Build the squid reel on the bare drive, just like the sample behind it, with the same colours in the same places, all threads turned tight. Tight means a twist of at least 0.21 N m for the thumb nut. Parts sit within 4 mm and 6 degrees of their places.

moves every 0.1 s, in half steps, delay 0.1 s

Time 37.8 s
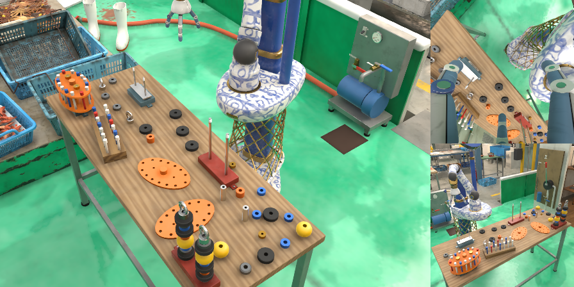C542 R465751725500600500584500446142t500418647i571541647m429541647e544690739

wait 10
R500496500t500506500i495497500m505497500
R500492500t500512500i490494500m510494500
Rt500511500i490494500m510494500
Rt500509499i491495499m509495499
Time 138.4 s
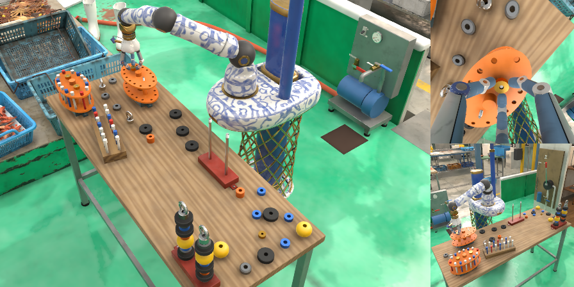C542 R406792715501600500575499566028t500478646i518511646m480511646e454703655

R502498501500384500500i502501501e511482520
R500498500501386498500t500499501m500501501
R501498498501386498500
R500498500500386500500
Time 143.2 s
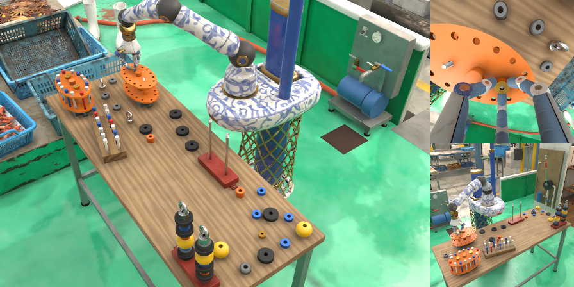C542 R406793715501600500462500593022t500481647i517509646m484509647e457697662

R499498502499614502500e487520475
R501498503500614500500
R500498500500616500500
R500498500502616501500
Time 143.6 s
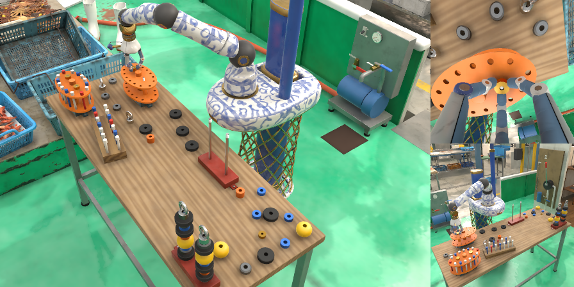C542 R406793715501600500543500590022t500481647i516509646m483509647e455701657

R499498502502616501500t500512495i488493494m515492493
R499498502500614500500e489528480
R500498500499614502500
R502498501499608502500t500508496i490494495m511493494
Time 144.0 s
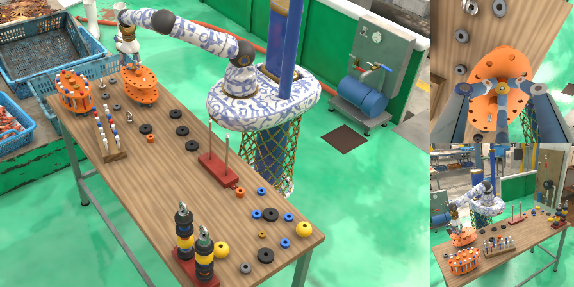C542 R406793715501600500596499529022t500482647i516510646m483510647e452706653

R501498503500568500500t500503499i496498498m503497498
R499498502500526500500t500499500i500501500m499500500
Rt500499500i501501500m499500500
R502498501500490500500t500498500i501501500m499500500
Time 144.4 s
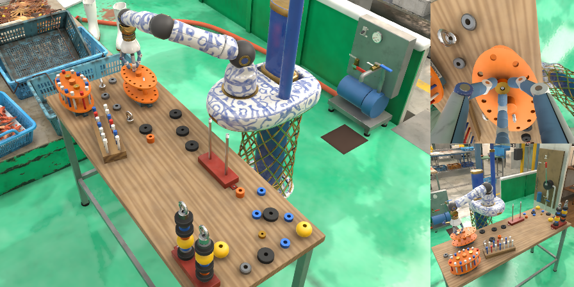C542 R406793715500600500598500478024t500481647i517510647m482511647e451709651

R502498501501452498500t500497500i502501500m498500500
R500498500501412498500t500496500i502501500m497501500
R500496500500392500500e510478513
R500496500500386500500t500499500
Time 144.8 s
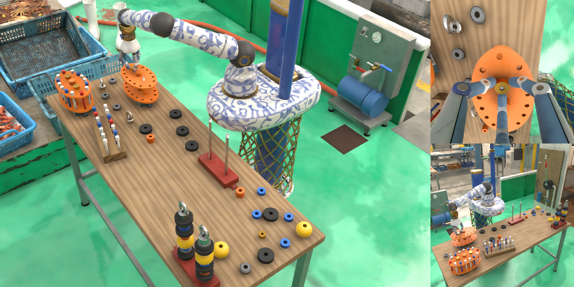C542 R406793715501600500599499510029t500478647i519512647m480511648e452707653

R501494498500386500500m500500499
R500494500500386500500i501500500
R500496500500388500500e510480517
R500498500500388500500
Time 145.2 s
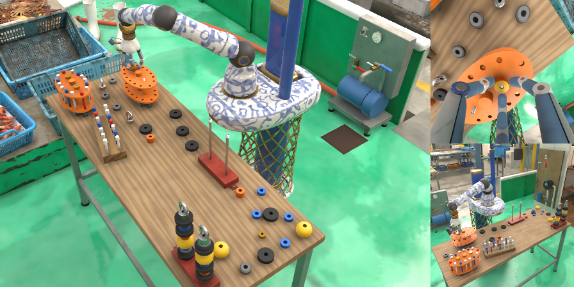C542 R406792715500600500560500580031t500477647i520512647m479512647e455701656

R501500498501386498500t500499500
R502498501501386498500m501500500
R500500500500388500500
R500500500500388500500
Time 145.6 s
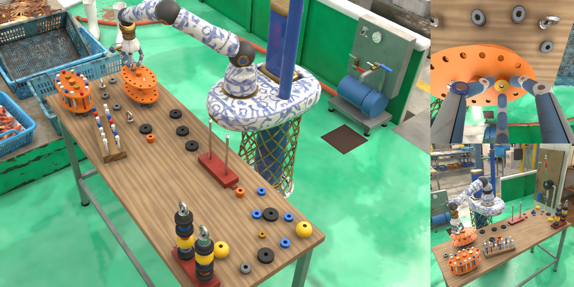C542 R406792715501600500483500599032t500476647i520512647m479512647e457697660

R500500500500388500500
R500498500499386497500e510490524
R500498500501386498500
R500500500500388500500
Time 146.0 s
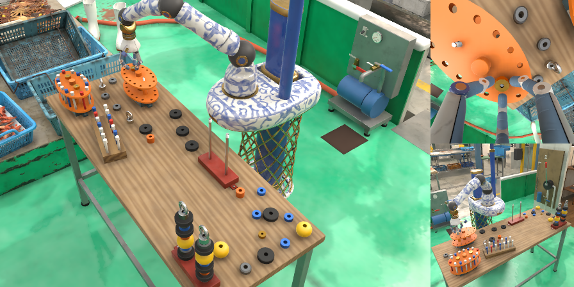C542 R406792715500600500417500555031t500476647i520512647m480512647e460694666

R502500501500388500500
R502500501500388500500
R500500500500386500500
R500500500498386499500
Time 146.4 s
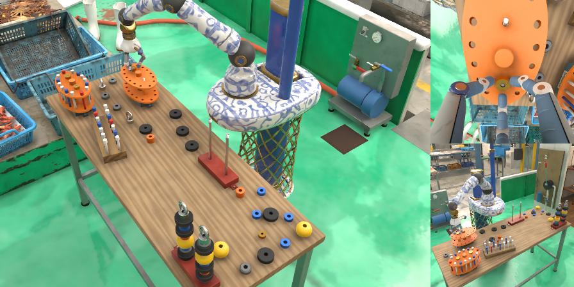C542 R406792715500600500403500478031t500476647i520512647m480512647e463691671

R500498500500388500500
R500500500500388500500e511496520
R501500498500386500500
R500502500500388500500
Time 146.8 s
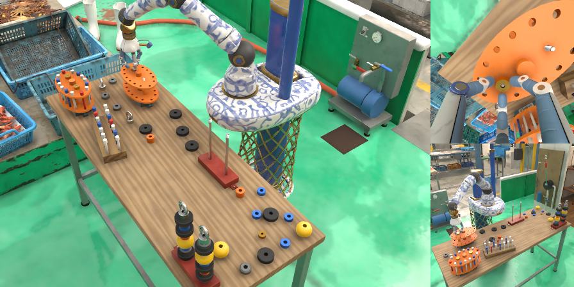C542 R406792715500600500450500413031t500476647i520512647m480512647e465690677

R500502500500388500500
R500504500500388500500
R501504498500386500500
R501504498500394500500t500503500i497498500m502498500
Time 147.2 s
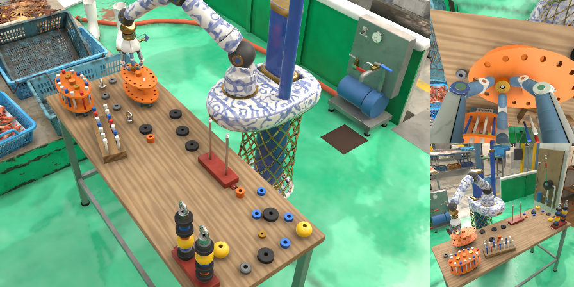C542 R406792715501600500528500404031t500476647i520512647m480512647e468689683

R500502500500432500500t500505500i495497500m504497500
R500500500499472502500t500505500m504497500
Rt500505500i495497500m504497500
Rt500501499i498498499m502499499
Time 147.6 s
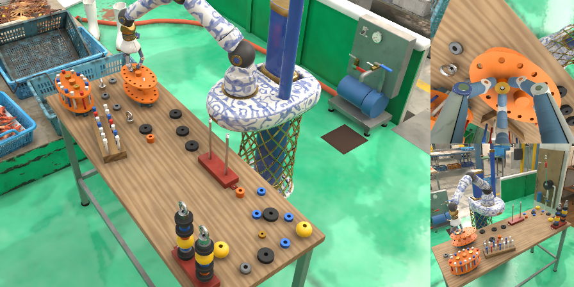C542 R406793715501600500572500431025t500480647i517510647m482510647e470689687

Rt500505497i493496496m507497496
Rt500509495i488493493m512494493
R500500500500508500500t500512495i485492492m514493493
R500498500500544500500t500510496i487493493m513493494
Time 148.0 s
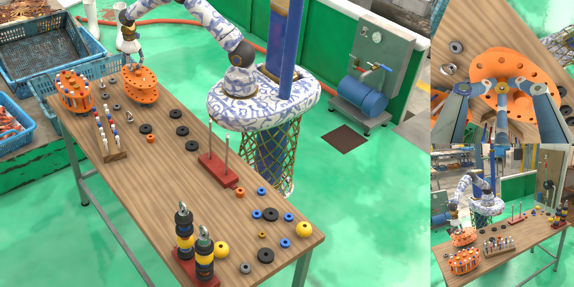C542 R406793715500600500572500431022t500481646i516509647m483510646e470689687

R500498500500584500500m512493494
R500498500501608498500
R500498500501612498500i488493494m511493495
R500498500500612500500t500509497i488494494e484502467
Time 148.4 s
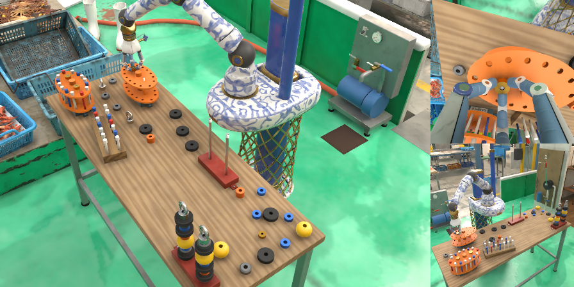C542 R406793715501600500520500402022t500481646i516509647m483510646e468689683

R500498500500612500500
R499498502500610500500
R499498502500610500500
R500498500500612500500
